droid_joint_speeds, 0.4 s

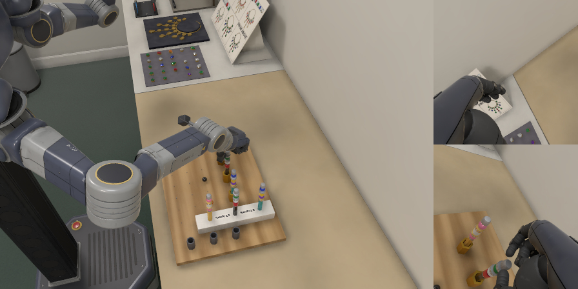R joints 42 90 -110 82 98 -32 -5, 575 -136 149, 0 5 -100, 76 65 3, 11, tips 18 29 106, 17 65 108, 7 44 74, -10 41 66, -21 39 60. L joints 48 76 -28 93 52 -115 13, 505 338 417, 0 0 -100, -100 0 0, 96, tips 15 12 123, 21 -106 124, 4 -106 125, -13 -107 122, -28 -104 102. Torso joints 628. Base. Camera 390 -814 974, 15 65 -74, 97 -23 -1

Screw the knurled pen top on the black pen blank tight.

[-0.20, -0.59, 0.93, -0.75, 0.37, -1.28, -2.04, 0.89, 0.000, 0.000, 0.000, 0.000, 0.000, 0.000, 0.000, 0.000, 0.000, 0.000, 0.000, 0.000, 0.000, 0.000, 0.000, 0.00, 0.02, 0.01, -0.01, 0.01, -0.01, 0.00, 0.00, 0.000, 0.000, 0.000, 0.000, 0.000, 0.000, 0.000, 0.000, 0.000, 0.000, 0.000, 0.000, 0.000, 0.000, 0.000, -0.006, 0.000, 0.000, 0.000]
